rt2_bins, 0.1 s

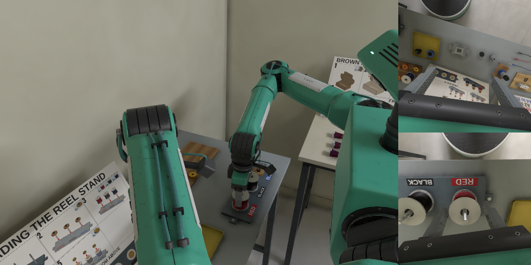R 413 -127 869, 0 0 -100, -8 100 0, 69. L 465 286 1168, 0 0 -100, 0 100 0, 110. Base. Camera 228 643 1644, 33 -77 -55, -93 -37 -3

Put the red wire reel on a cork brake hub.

0 128 128 128 128 128 128 88 128 128 128 128 128 128 0 128 128 128
